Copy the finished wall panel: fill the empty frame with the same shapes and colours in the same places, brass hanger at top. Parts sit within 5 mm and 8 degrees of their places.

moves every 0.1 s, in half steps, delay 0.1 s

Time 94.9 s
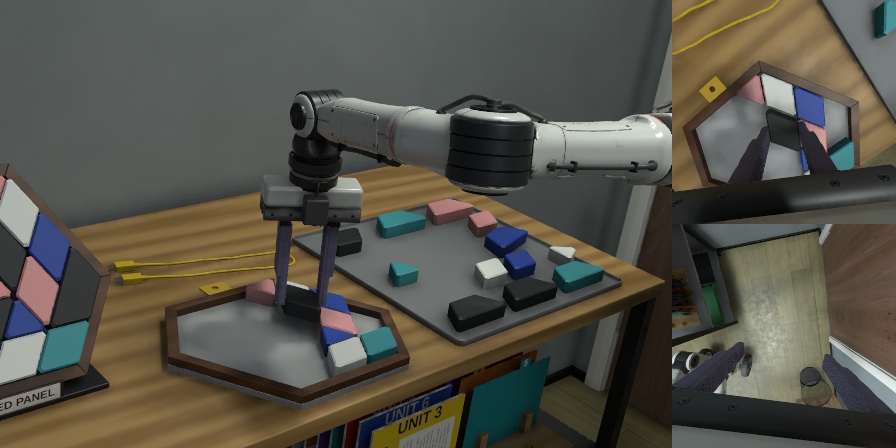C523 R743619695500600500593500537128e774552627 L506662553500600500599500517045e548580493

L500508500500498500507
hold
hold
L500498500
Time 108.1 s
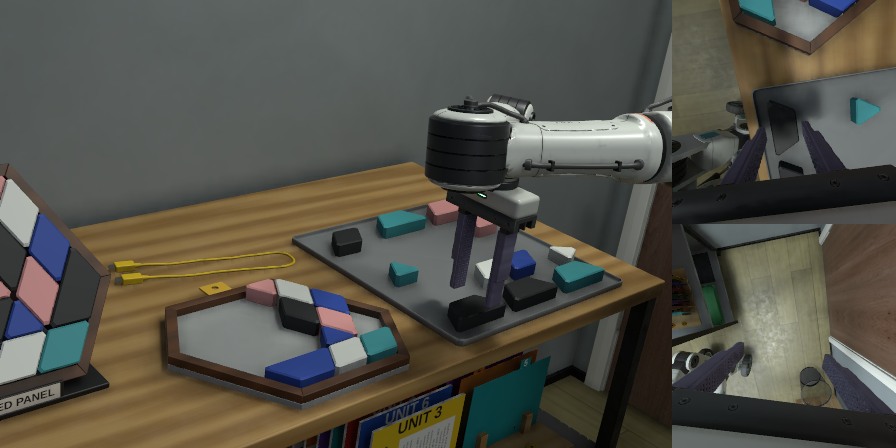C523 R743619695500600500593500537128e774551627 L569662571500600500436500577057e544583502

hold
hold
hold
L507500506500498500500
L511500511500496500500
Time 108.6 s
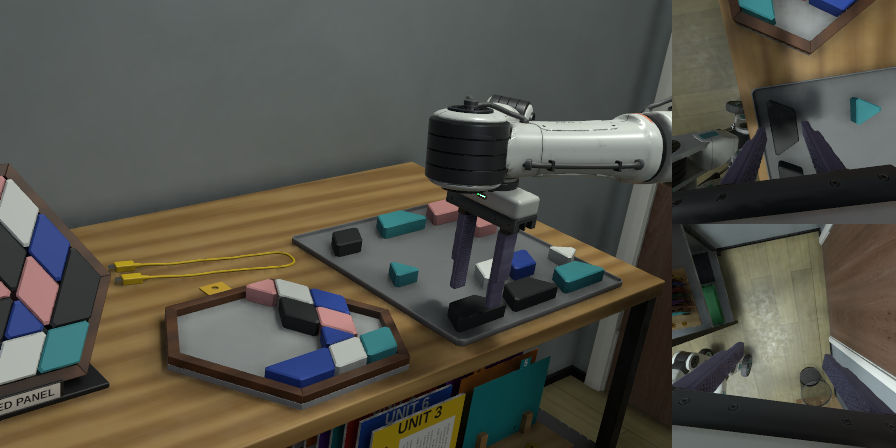C523 R743619695500600500593500537128e774551627 L569662571500600500436500577057e544583501

L515500514500494500500
L513500514500494500500
L508500508
hold
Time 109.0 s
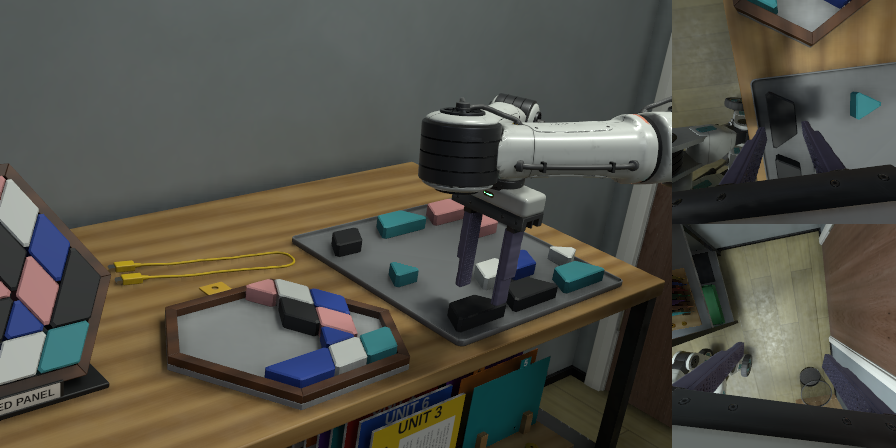C523 R743619695500600500593500537128e774551627 L572662574500600500433500575057e543585505

hold
hold
L489504489500504500500
L480510480500508500500
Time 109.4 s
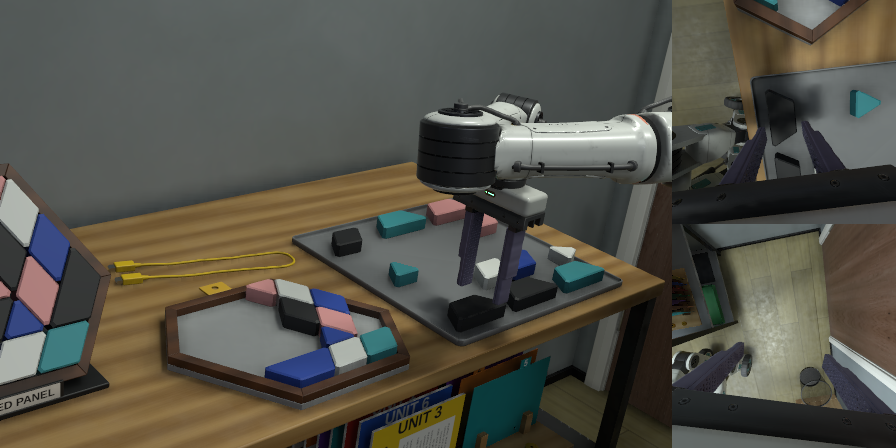C523 R743619695500600500593500537128e774551627 L573662574500600500433500574057e543586506

L485514486
L495518495
L498518499
L500514500
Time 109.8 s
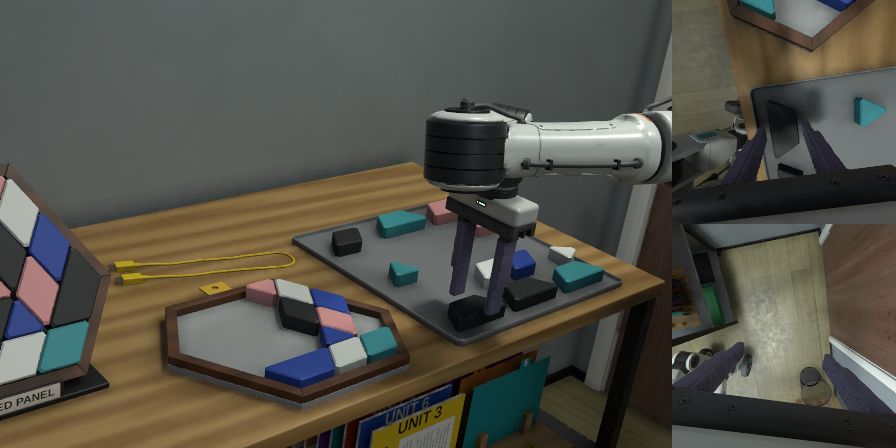C523 R743619695500600500593500537128e774551627 L570666572500600500436500577057e544584502

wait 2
L500500500500500500460
L500500500500500500460
L500500500500500500460
hold
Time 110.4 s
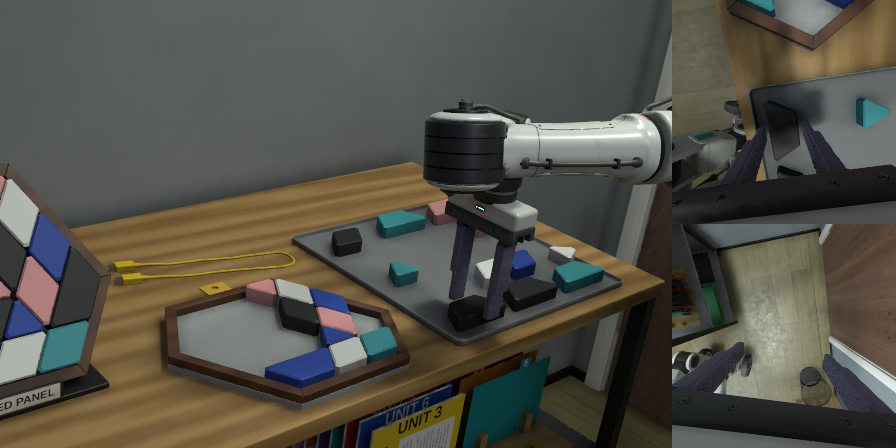C523 R743619695500600500593500537128e774551627 L570667572500600500436500577057e544584503

L500500500500500500460
L500500500500500500490
L500496500500500500490
L500474500500500500490
L500452500500502500500
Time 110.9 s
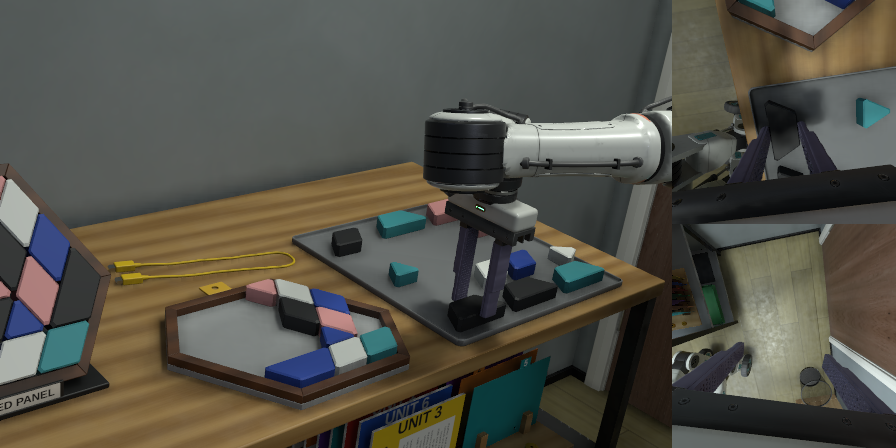C523 R743619695500600500593500537128e774551627 L570667572500600500436500577045e544584503

L496450499500512500500
L491458496500522500500
L483472493500530500500
L478484490500534500500
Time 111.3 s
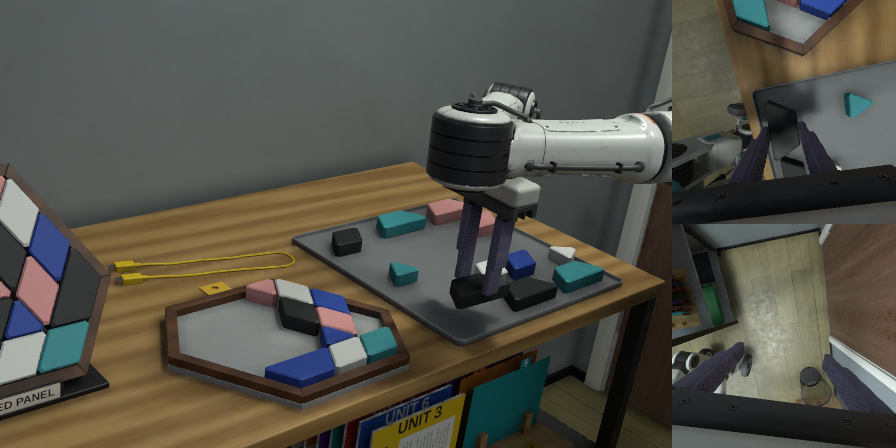C523 R743619695500600500593500537128e774551627 L569657571500600500443500582045e545582500

L476492489500536500500
L474498489500538500500
L474500489500538500500
L474500487500538500500
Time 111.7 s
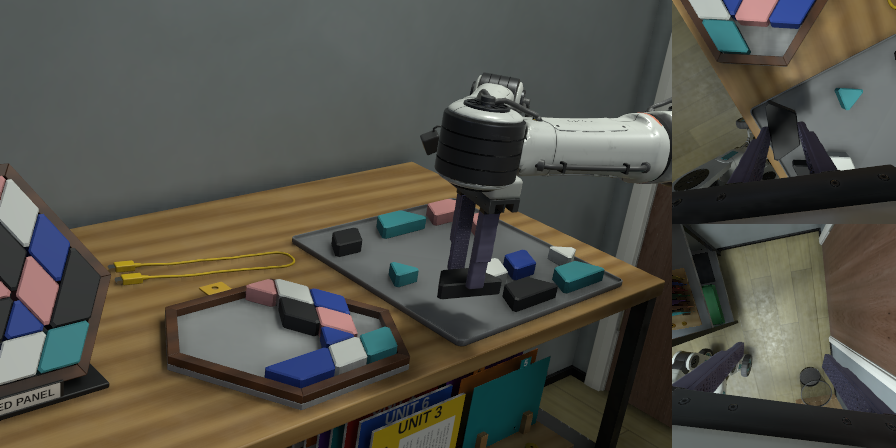C523 R743619695500600500593500537128e774551627 L563654569500600500468500595045e547580496

L474500487500538500500e509500482
L474500489500538500500
L474500489499538502500
L473500487499538502500
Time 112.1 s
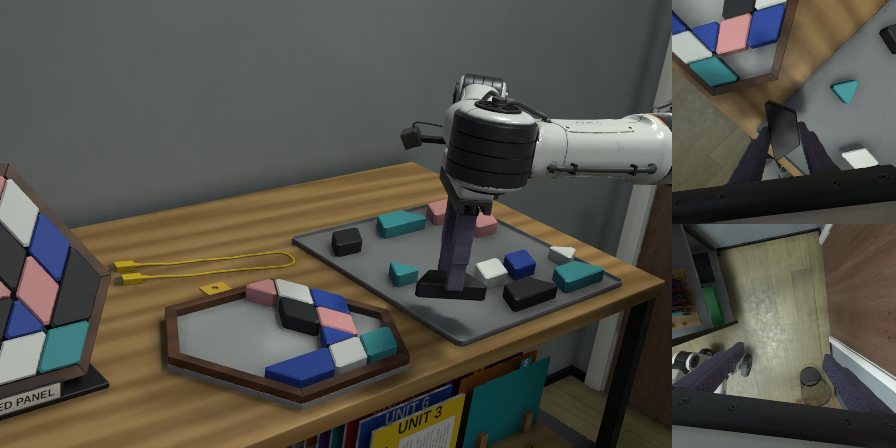C523 R743619695500600500593500537128e774552627 L558654567500600500493500600045e549579492

L472500488500538500500
L474500489500538500500
L474500487500538500500
L474500487500538500500
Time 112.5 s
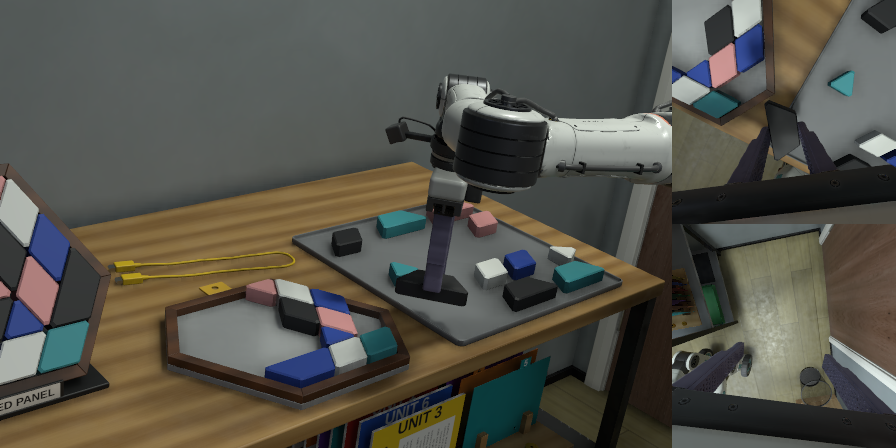C523 R743619695500600500593500537128e774552627 L552655564500600500526500597045e551578489

L474500489500538500500
L474500489500538500500
L474500489500538500500
L474500489500538500500
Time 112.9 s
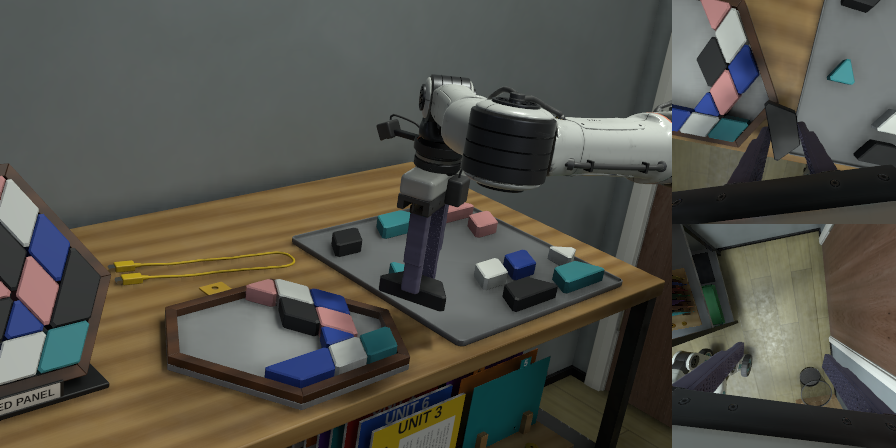C523 R743619695500600500593500537128e774552627 L547655561500600500549500587045e552576487

L473500487500538500500
L473500487500538500500
L474500489502536501500
L474500489500538500500e504502491
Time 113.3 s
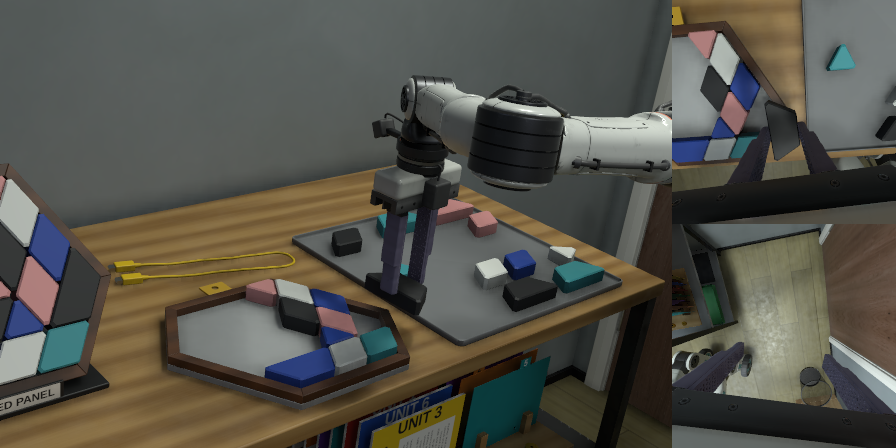C523 R743619695500600500593500537128e774552627 L540655558500600500575500566045e553575485

L474498487500538500500e503506495
L474500489500538500500
L476504489499538502500
L478510490499536502500
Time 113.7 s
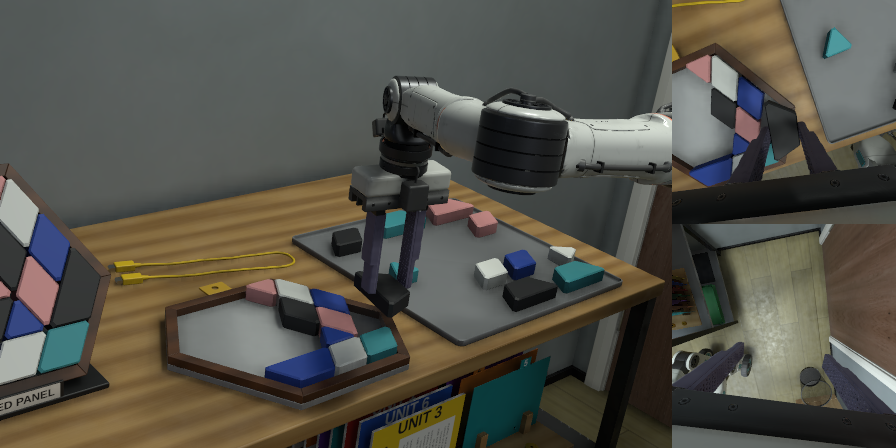C523 R743619695500600500593500537128e774552627 L534655556500600500591500542045e554576484

L482514491500532500500
L487514494500526500500
L495508497500514500500
hold
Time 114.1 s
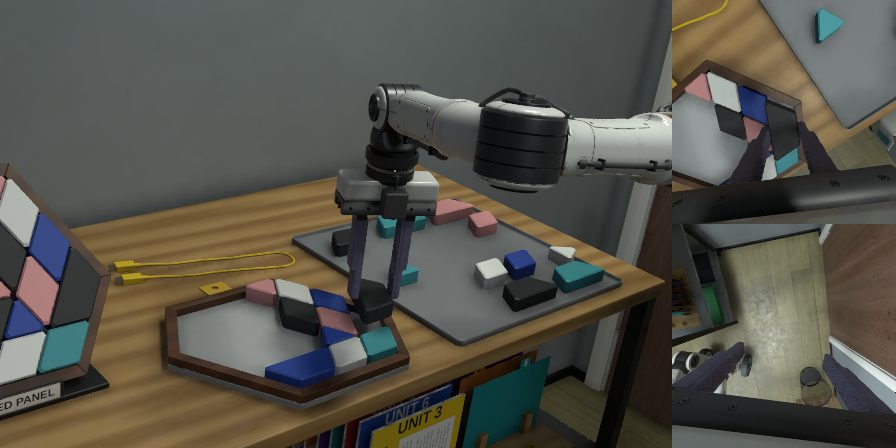C523 R743619695500600500593500537128e774552627 L530657554500600500598500518045e554575484

hold
hold
L499506502
L499512502
L498520499
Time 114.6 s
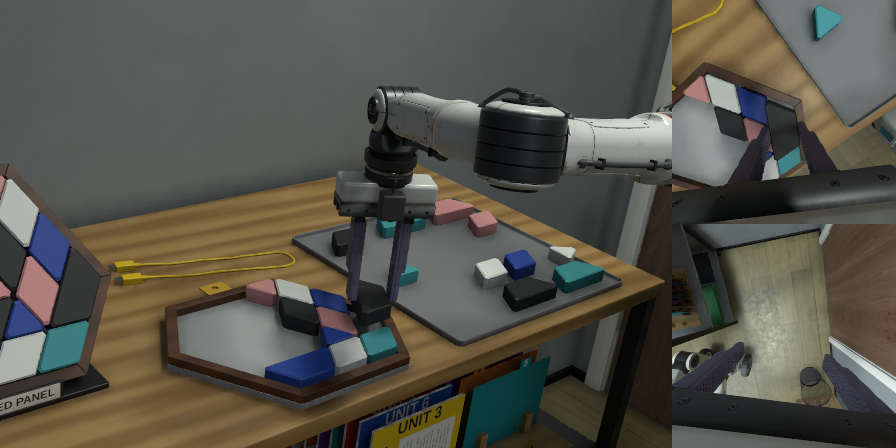C523 R743619695500600500593500537128e774552627 L530658554500600500599500517045e554575484

L498526499
L500524500
L502516501500500500510
L502508501500500500507
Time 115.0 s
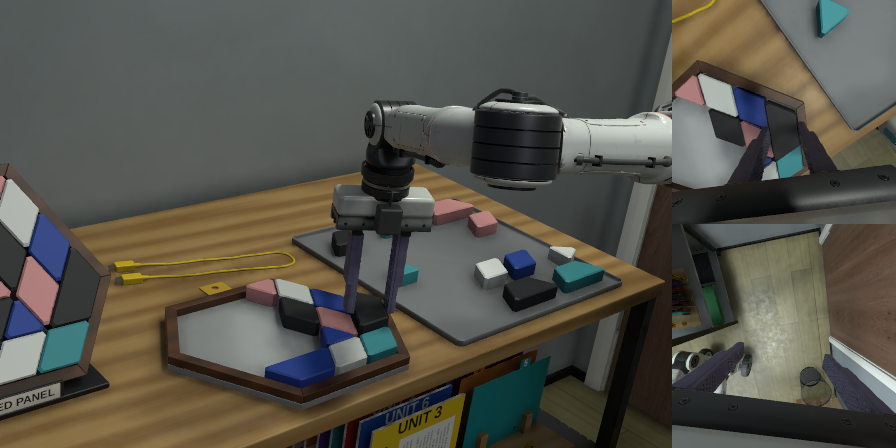C523 R743619695500600500593500537128e774552627 L530663554500600500599500517045e553576485

hold
hold
L500498500
L500486500
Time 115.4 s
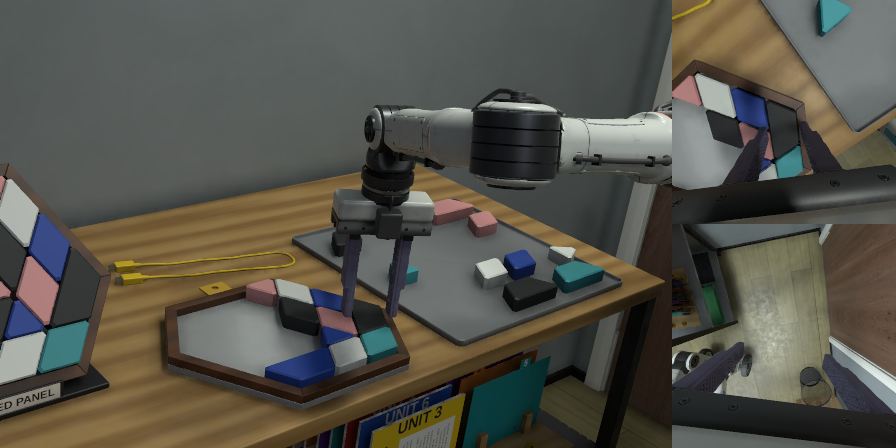C523 R743619695500600500593500537128e774552627 L530664554500600500599500517052e553576486

L501474502
L511470511500510500500
L526474526500520500505
L542482544500530500500
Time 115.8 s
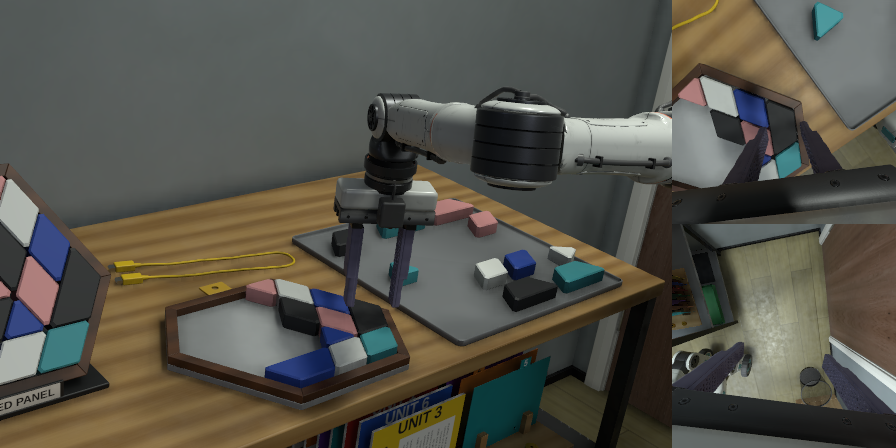C523 R743619695500600500593500537128e774552627 L531660555500600500599500514052e553575485

L557490559500536500500
L566496565500536500500
L569498568501536498500
L570500570501538498500
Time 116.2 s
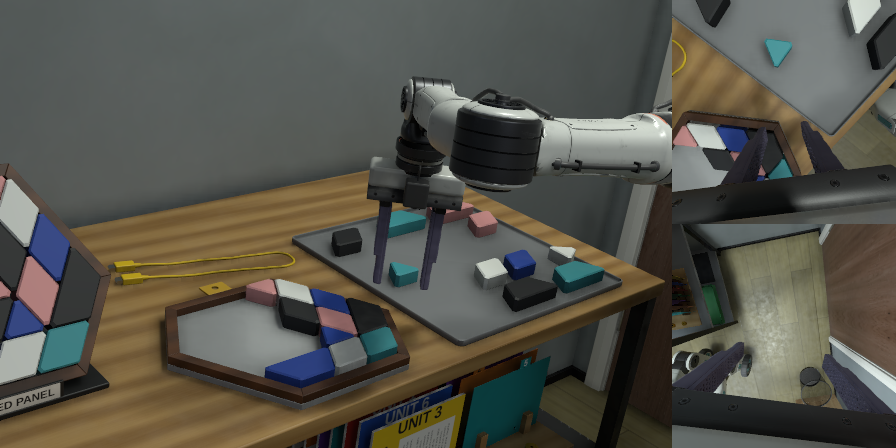C523 R743619695500600500593500537128e774552627 L543657567499600500599500489057e549579493

L572500571500538500500
L570500570500536500500
L570500570501536498500e477532587
L570500572501536498500
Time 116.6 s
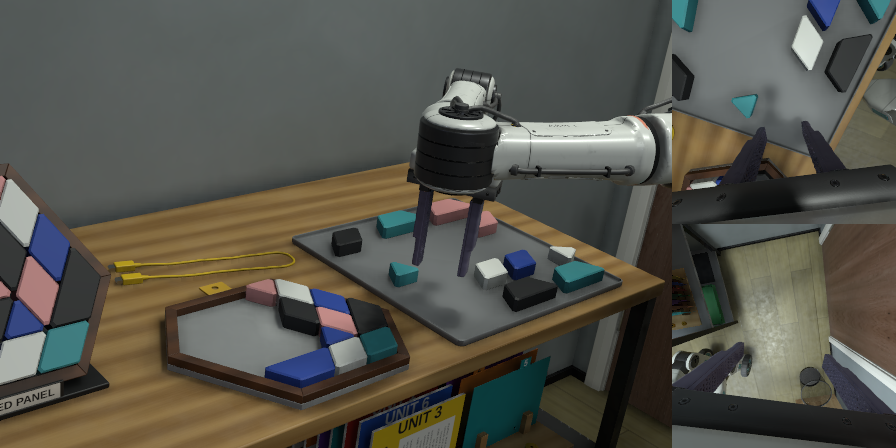C523 R743619695500600500593500537128e774552627 L558657582500600499592500461057e542587509

L568502570500536500500
L567510567502538501500
L562516562502536501500
L549524548500530500500
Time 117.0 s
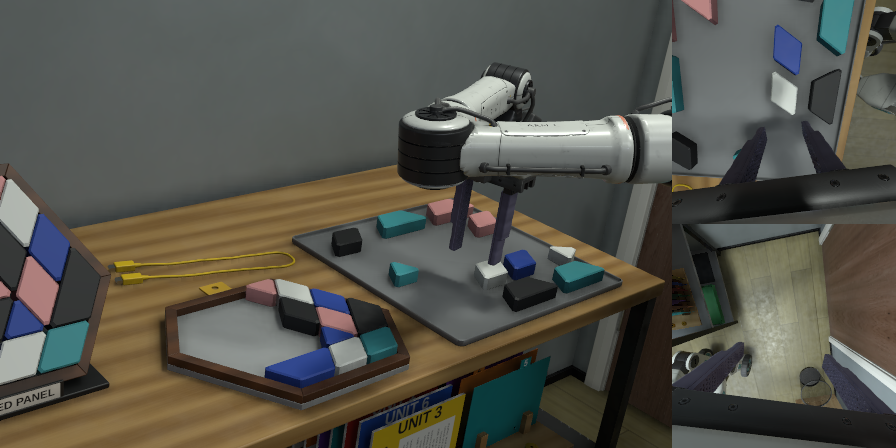C523 R743619695500600500593500537128e774551627 L574658598500600500577500436057e540594531

L533526532501524498500
L516516517501514498500
hold
hold
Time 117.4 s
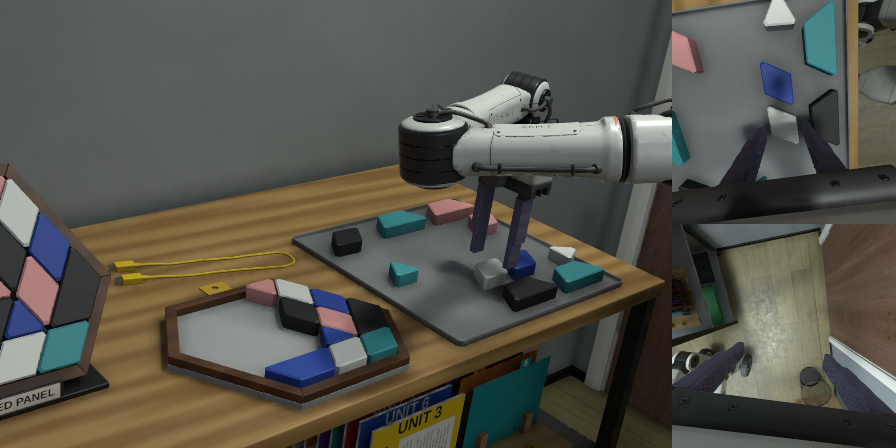C523 R743619695500600500593500537128e774551627 L582662605500600499565500424057e542598543

L499500498502500501500
hold
L500500500
L500502500
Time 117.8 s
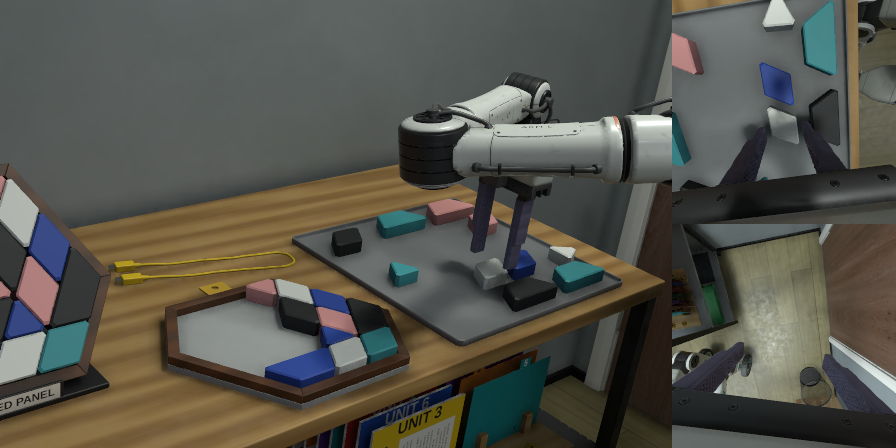C523 R743619695500600500593500537128e774551627 L582662605500600500564500423057e542598542

L500516500
L500528500
L502526501
L499518502
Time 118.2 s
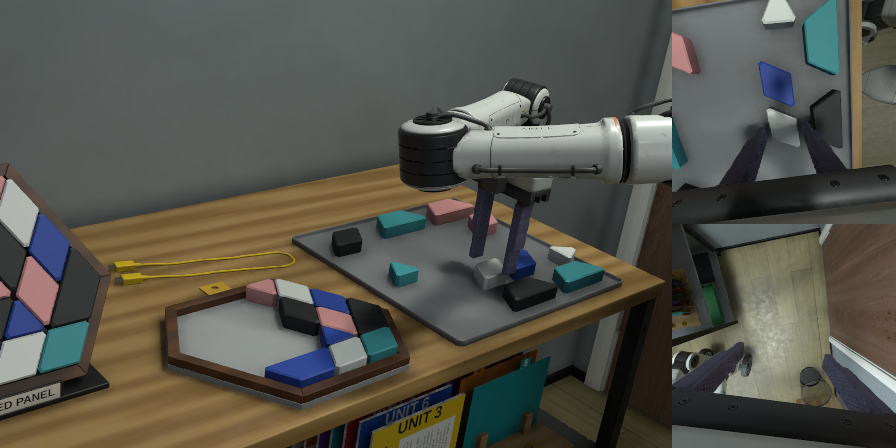C523 R743619695500600500593500537128e774551627 L582665605500600500564500423057e542599542

L500508500
hold
hold
L500500500500500500460
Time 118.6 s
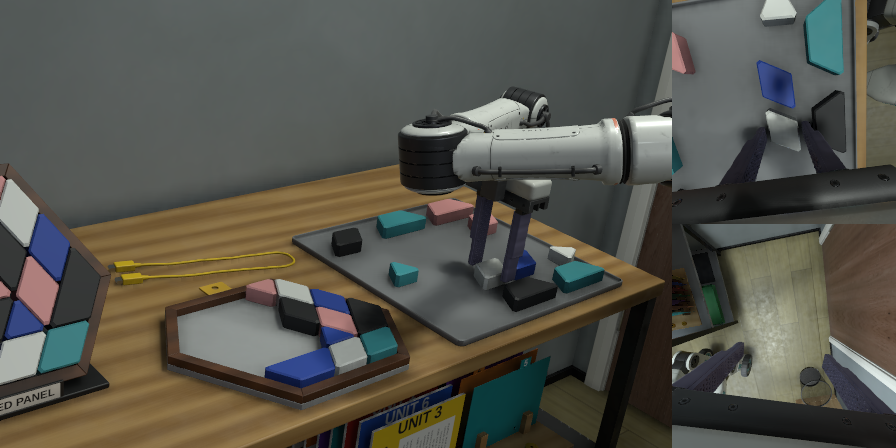C523 R743619695500600500593500537128e774551627 L582668605500600500564500423057e542600542

L500500500500500500460
L500500500500500500460
hold
L500500500500500500460
L500500500500500500490
L500496500500500500490
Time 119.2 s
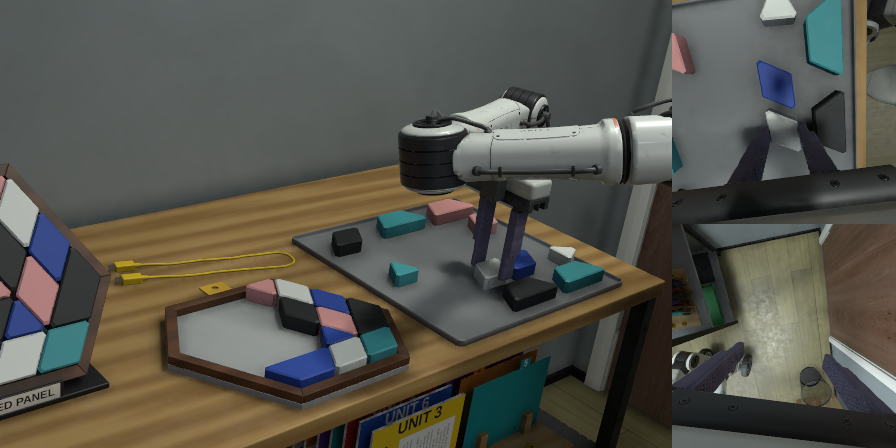C523 R743619695500600500593500537128e774551627 L582668605500600500564500423045e542600542

L500474500500500500490
L496452499
L484450490500494500500
L471458478500488500500
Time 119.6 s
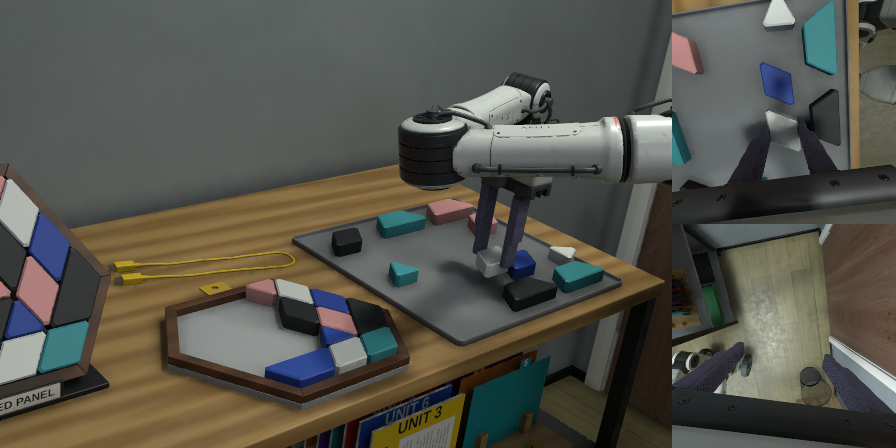C523 R743619695500600500593500537128e774551627 L581661605500600500565500424045e542599542

L450472462498482499500
L432484451498480499500
L422494442500478500500
L419498439500478500500
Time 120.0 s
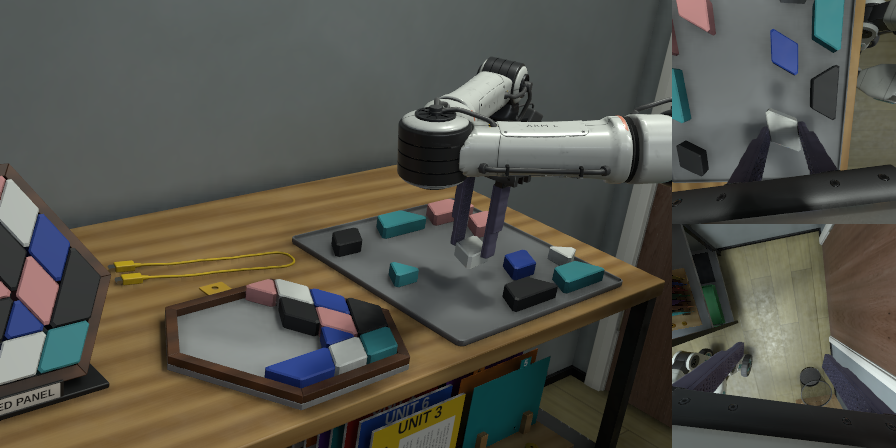C523 R743619695500600500593500537128e774552627 L569655596500600500575500433045e540594530

L417500439500478500500
L417500439500478500500
L417500439499478502500
L416500441499478502500
